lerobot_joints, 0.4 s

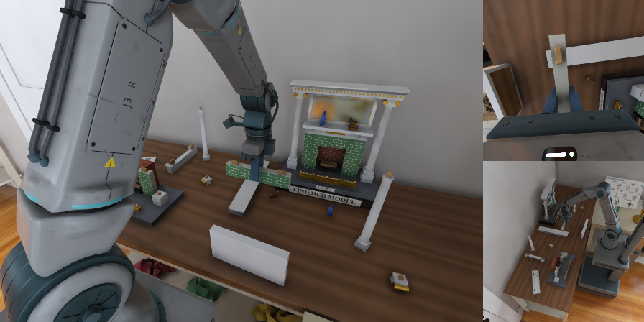R joints 20 24 11 112 -7 45 -94, 507 -91 145, 0 -1 -100, 100 -2 0, 20. Torso joints 529. Base. Camera -16 -258 525, 79 33 -52, 37 -93 -2
{"j1.pos": 20.0, "j2.pos": 23.6, "j3.pos": 10.7, "j4.pos": 112.5, "j5.pos": -7.0, "j6.pos": 44.5, "j7.pos": -93.8, "grip.pos": 18, "t1.pos": 528.8, "forward.pos": 0.0, "left.pos": 0.0, "turn_left.pos": 0.0}

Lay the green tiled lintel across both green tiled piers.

{"j1.pos": 10.0, "j2.pos": 19.0, "j3.pos": 13.7, "j4.pos": 114.7, "j5.pos": -6.6, "j6.pos": 47.4, "j7.pos": -81.1, "grip.pos": 0, "t1.pos": 528.8, "forward.pos": 0.0, "left.pos": 0.0, "turn_left.pos": 0.0}
